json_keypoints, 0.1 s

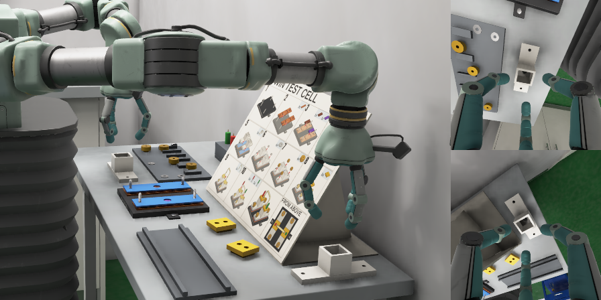R 582 -499 113, -1 0 -100, -86 -51 1, 56, tips 0 -36 146, 32 18 147, -31 18 147. L 345 137 99, 0 0 -100, -73 -68 -1, 64, tips 0 40 147, 34 -20 147, -34 -20 147. Base. Camera 10 -1537 535, 32 91 -27, 95 -32 4
{"right": {"points": [582.4, -498.9, 233.3, 614.6, -479.7, 113.1, 549.0, -518.9, 113.5], "thumb": [0.0, -36.3, 146.4], "index": [31.5, 18.0, 146.6], "middle": [-31.2, 18.1, 146.6]}, "left": {"points": [345.0, 136.9, 219.2, 315.0, 108.7, 99.0, 376.0, 165.8, 99.4], "thumb": [0.0, 40.1, 146.6], "index": [34.4, -19.9, 146.7], "middle": [-34.4, -19.5, 146.5]}, "base": [0.0, 0.0, 0.000]}

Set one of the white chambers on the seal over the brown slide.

{"right": {"points": [582.8, -498.5, 218.4, 615.4, -479.3, 98.2, 549.7, -518.5, 98.5], "thumb": [0.0, -36.6, 146.5], "index": [31.8, 18.1, 146.7], "middle": [-31.4, 18.3, 146.6]}, "left": {"points": [345.7, 137.3, 218.8, 315.6, 109.0, 98.6, 376.6, 166.2, 99.0], "thumb": [0.0, 40.2, 146.6], "index": [34.5, -20.0, 146.7], "middle": [-34.4, -19.6, 146.4]}, "base": [0.1, 0.0, 0.000]}
